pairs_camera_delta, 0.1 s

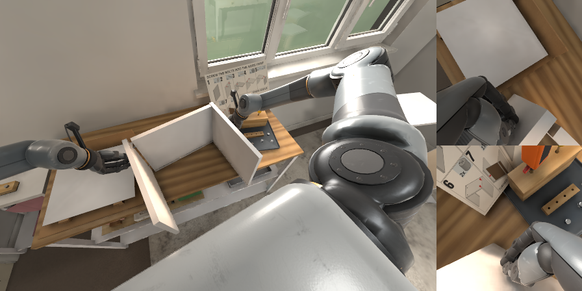R 19 -89 802, -79 47 39, 48 9 87, 0, tips 16 47 122, 24 54 125, 6 53 125, -14 61 120. L -356 46 598, 64 -7 77, 64 -50 -58, 0, tips 15 -43 119, 24 -49 124, 6 -49 124, -13 -51 121. Base. Head -29 55. Camera 1516, 0 -57 -82

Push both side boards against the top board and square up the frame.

R: position x=+0 y=+0 z=+0 grip=+1 thumb thumb_x=+1 thumb_y=+3 thumb_z=-1 index index_x=-1 index_y=-7 index_z=-2 middle middle_x=+0 middle_y=-3 middle_z=-1 ring ring_x=+0 ring_y=+0 ring_z=+0 | L: position x=+1 y=+0 z=+1 thumb thumb_x=+3 thumb_y=-11 thumb_z=-4 index index_x=-1 index_y=+11 index_z=-5 middle middle_x=+0 middle_y=+5 middle_z=-3 ring ring_x=+0 ring_y=+0 ring_z=+0 | base forward=+0 left=+0 turn_left=+0.0
